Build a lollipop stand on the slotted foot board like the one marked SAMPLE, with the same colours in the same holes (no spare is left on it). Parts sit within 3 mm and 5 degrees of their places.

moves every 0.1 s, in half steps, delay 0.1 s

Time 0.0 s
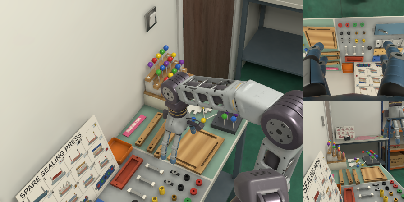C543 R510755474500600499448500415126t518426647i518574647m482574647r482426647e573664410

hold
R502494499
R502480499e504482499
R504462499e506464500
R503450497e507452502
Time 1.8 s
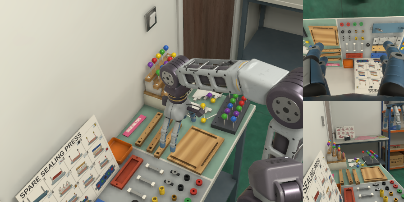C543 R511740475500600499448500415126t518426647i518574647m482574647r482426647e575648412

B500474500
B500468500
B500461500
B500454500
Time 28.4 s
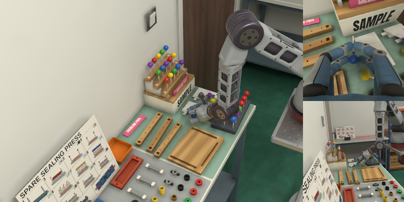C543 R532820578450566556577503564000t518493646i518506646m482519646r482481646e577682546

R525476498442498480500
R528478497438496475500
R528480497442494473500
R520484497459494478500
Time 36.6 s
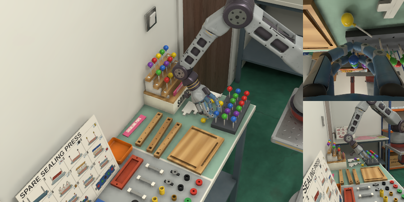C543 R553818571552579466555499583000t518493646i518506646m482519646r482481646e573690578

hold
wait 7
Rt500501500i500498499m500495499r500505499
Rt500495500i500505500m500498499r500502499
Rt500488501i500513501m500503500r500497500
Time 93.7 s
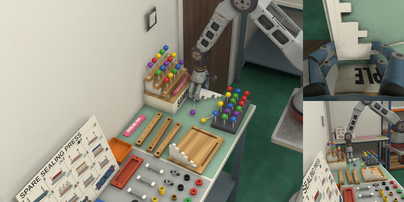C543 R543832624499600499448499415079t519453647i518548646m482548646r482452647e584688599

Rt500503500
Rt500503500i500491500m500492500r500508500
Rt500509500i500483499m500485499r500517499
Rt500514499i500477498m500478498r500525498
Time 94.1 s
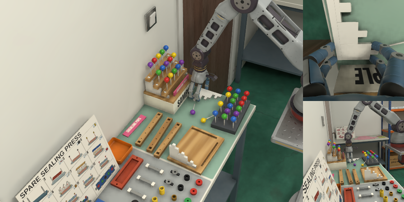C543 R543832624499600499448499415076t519453646i518545646m482545646r482452647e584688599

Rt500515499m500481498
hold
Ri500480499
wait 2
R499478498
R501452496
R501422485503494503500
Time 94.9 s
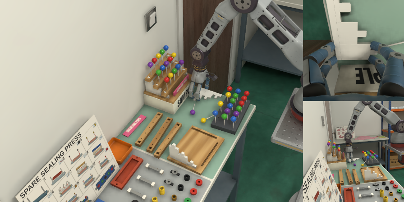C543 R543830624499600499448499415075t519454647i518544647m482544646r482453647e586685598

R501412472504486505500
R500404458507478508500
R500406445508474510500
R502420425505470509500
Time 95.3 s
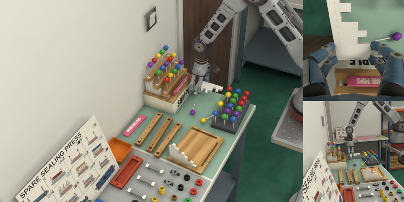C543 R543810616494600503460500409075t519454647i518544647m482544646r482453647e597671587

R501440411504464505500
R501466398502460499500
R500484390501460497500
R499498386499458496500
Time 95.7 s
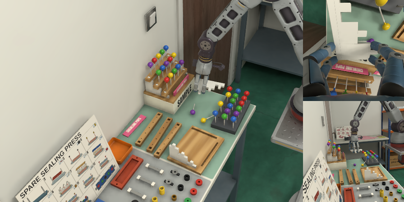C543 R543801599491600504481502402075t519454647i518544647m482544646r482453647e603664575

R500500388499458496500
R500500388499458498500
R501498387499458498500
R501500386499456498500
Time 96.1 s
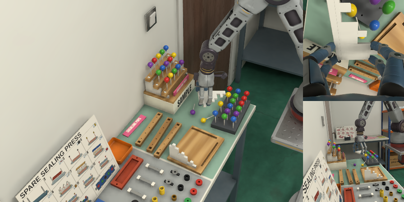C543 R543801577492600502510502401075t519454647i518544647m482544646r482453647e603662564

R500500388501456497500
R501500386500456500500
R501500387500456500500
R501500387501454502500
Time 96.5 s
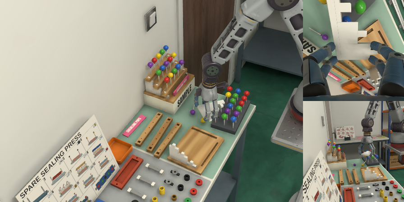C543 R544801554493600500540503408075t519454647i518544647m482544646r482453647e603661553

R500502388501454502500
R500516390500456500500
R498536397499458496500
R498562414501462491500
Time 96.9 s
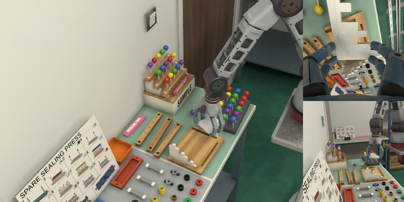C543 R544803532493600499566504425075t519454647i518544647m482544646r482454647e600664543

R497578431502468489500
R499582448502474489500
R500572462501480491500
R499556479501488496500
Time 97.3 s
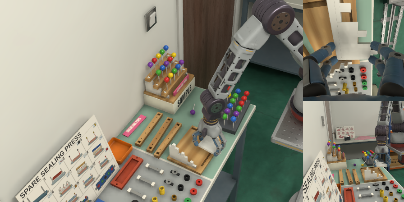C543 R544818519500600500581500441075t519454647i518544647m482544646r482454647e588675533

R499544490
R499524498
hold
hold
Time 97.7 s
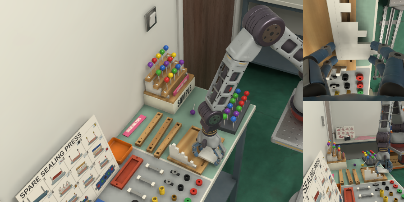C543 R544826517501600500583499444075t519454647i518544647m482544646r482454647e584679531

hold
R502506499
R504512499500498500500
R504514499
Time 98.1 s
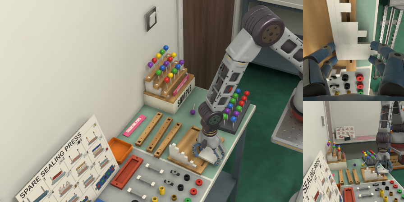C543 R544827517501600500583499444075t519454647i518544647m482544646r482454647e583679531

R504512499
R502508499
R502504499502500499500
hold
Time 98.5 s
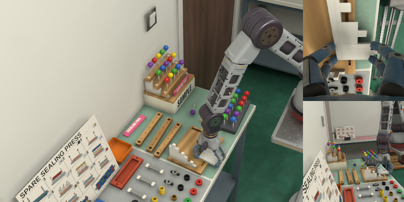C543 R544828517501600501583499444075t519454647i518544647m482544646r482454647e583680530

hold
R500502500
Rt500507500i500489499m500490500r500511500
Rt500499500i500500501m500500501r500500501
Ri500501500m500501500r500499500
Rt500499500
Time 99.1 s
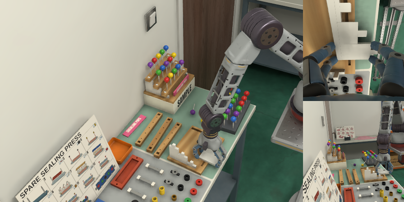C543 R544828517501600501583500444078t519453647i518547647m482546647r482453647e583680530

Rt500499500i500500499r500499500
Rt500499500m500500499r500498500
Rt500495500i500505500m500505500r500494500
Ri500507500m500508500r500492500
Ri500505500m500506500r500492500
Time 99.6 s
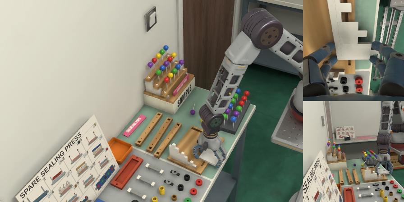C543 R544828517501600501583500444086t519448647i518551647m482550646r482449647e583680530

Rr500493500
hold
hold
Rm500499500
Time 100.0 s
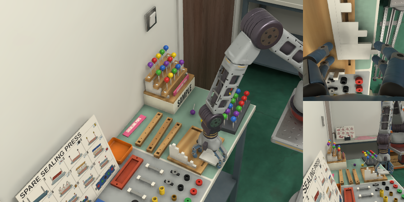C543 R544828517501600501583500444089t519447647i518553646m482552646r482443646e583680530

Rr500499500
Rr500500499
Rr500501500
hold
R500498500t500501500i500498500m500497500r500502500
R504480499502496499500t500504500i500495500m500496500r500506500
R507464496506490498500
R510466492518476496500r500506500
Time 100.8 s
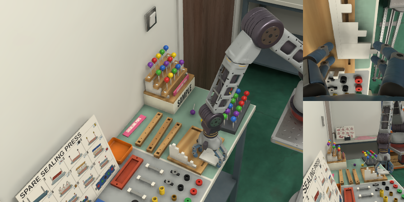C543 R545824516502600504586500448082t519451647i518549646m482549646r482449646e585678530

R512484492530460494500t500499500i500497500m500495500
R516494490539450495500t500505500i500490500m500488500r500510500
R516496490542448498500t499500500i500500501m500500501r500502500
R518498490543450502500t500501500i500502500
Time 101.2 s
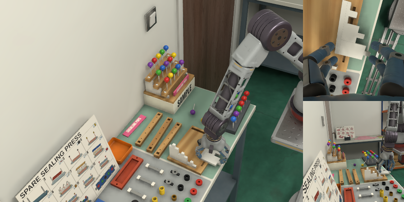C543 R548822515500597526597506476074t519453647i518543647m482542646r482455646e588679521

R518500492543450502500t500499500i500505500m500506500
R520500491544450504500
R518500492542448507500
R520500491542448511500
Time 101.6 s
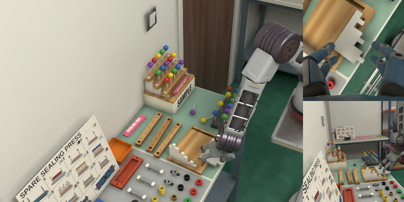C543 R551822514484585550599510514080t519452647i518548647m482548647r482453646e592683507

R519500494540448512500
R519502494540448512500
R520502495538448512500
R521502495536446513500
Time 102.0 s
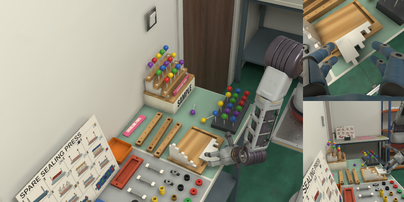C543 R554822514457567561586509550080t519452647i518548647m482548646r482453646e598688494

R520502497532444512500
R515502499529446511500
R509506501522452509500
R496510508515470506500
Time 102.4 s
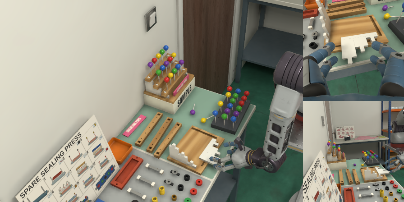C543 R556821513432551552561502579080t519452647i518548647m482548646r482453646e602694485

R486516513505486502500
R485512512
hold
hold
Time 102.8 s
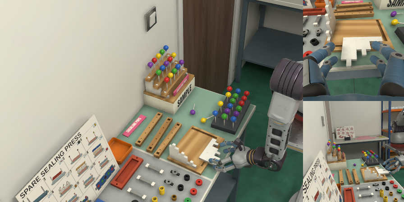C543 R554823515428550549556500583080t519452647i518548647m482548646r482453646e599698485

R500500500
hold
R495504504
R487512511502500499500
R482518515
R480516515
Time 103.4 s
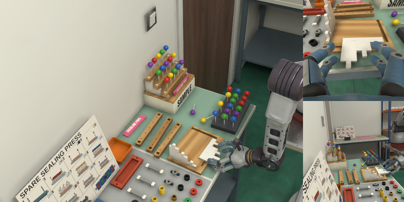C543 R552826517428549549556500583080t519452647i518548647m482548646r482453646e596700485

R485512512
hold
hold
hold
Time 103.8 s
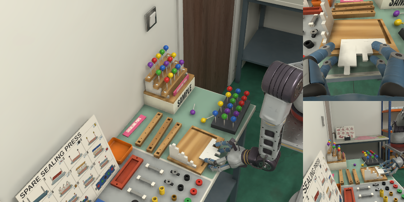C543 R550827518428549549556500583080t519452647i518548647m482548646r482453646e594701486

Rt500504500i500497500m500496500r500504500
Rt500508500i500493500m500493500r500508500
Rt500510500i500490500m500490500r500511500
Rt500504500i500495500m500495500r500505500
Rt500504500i500495500m500499500r500500501
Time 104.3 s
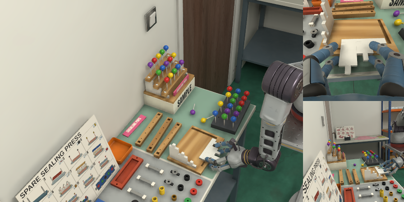C543 R550827518428549549556500583063t519461647i518540647m482542646r482459646e594701486

Rt500502500m500497500r500503500
Rt500510498i500486498m500485498r500515498
Rt500517496i500475494m500473495r500528494
Rt500521494i500469491m500465491r500536490
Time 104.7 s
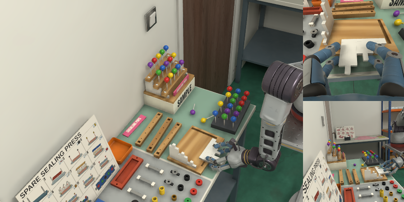C543 R550827518428549549556500583041t519470645i518528645m482540646r482461646e594701486

Rt500494501i500508501m500495500r500504500
Rm500494500r500504500
Ri500521505m500493500r500505500
Rt500495501m500491500r500507500
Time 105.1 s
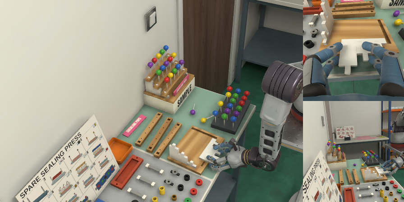C543 R550827518428549549556500583051t519466646i518532646m482541647r482460647e594701486

Ri500503501m500490500r500508500
Rm500489500r500509500
R500496500r500511499
R500474500m500488499r500512499
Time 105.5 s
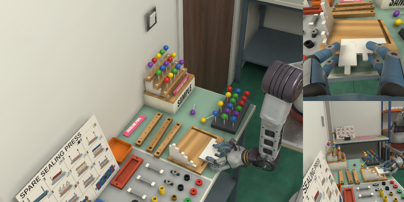C543 R550827518428549549556500583055t519464646i518535647m482540647r482459647e594701486

R499448504497504499500r500513499
R494432515492524496500m500487498r500514499
R489434529487544494500m500486498r500514498
R484450539480558490500m500485498r500515498
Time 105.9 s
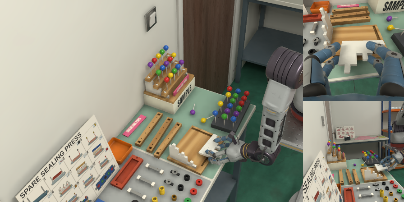C543 R549815521437553556568502574055t519464646i518535647m482540647r482460647e597688495

R483466550475562488500m500484498r500516498
R479480556472562486500m500484497r500517497
R478486560470560487500m500483497r500518497
R478490560466560488500m500482497r500519497
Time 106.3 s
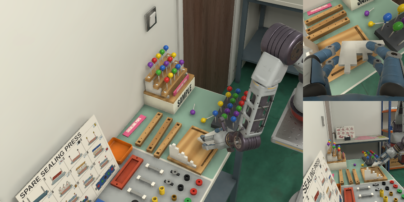C543 R547811532469569565592505538055t519464646i518535647m482540647r482460647e594679511

R481490562463558491500r500519497
R481490562461556492500m500481496r500520497
R482490563460556495500m500480496r500521496
R482492565460556499500m500479496
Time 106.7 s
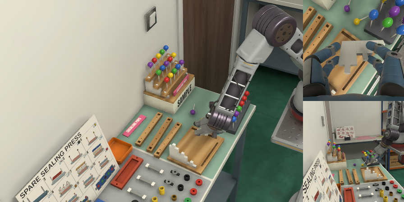C543 R544810543497586551600505498055t519464646i518535647m482540647r482460647e590674529

R485492567458554502500r500522496
R485492568458552506500m500478496r500523496
R485492567460552507500m500477495r500524495
R487496560465546510500m500476495
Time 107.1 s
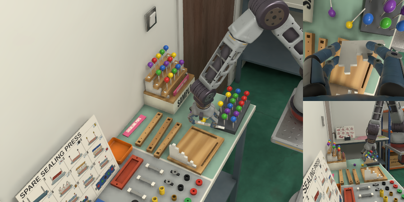C543 R541808556508597524592502461055t519464646i518535647m482540647r482460647e590670548

R489504548472538510500r500525495
R494518532484522508500m500475495r500526495
R496530514m500474494r500527494
R501524502
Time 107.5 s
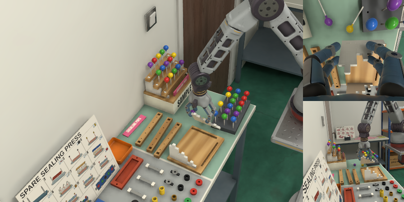C543 R539812562506599509583500445055t519464646i518535647m482539647r482460647e589671556

Rm500473494r500528494
R502500499500500500500r500529493
Rm500472493
Rm500471493r500530493
Rr500531492
R500492500503498503500m500470492
R499480498510494511500m500469492r500532492
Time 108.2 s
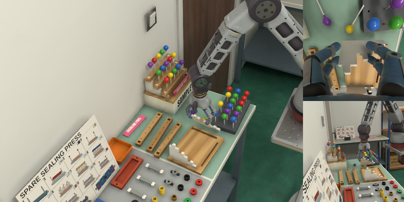C543 R539813562506599509583500445055t519464646i518535647m482539647r482461647e589671556

R501470497513492521500
R504472499513490532500m500468492r500533491
R504476501510488537500m500467491r500534491
R503482497500490532500
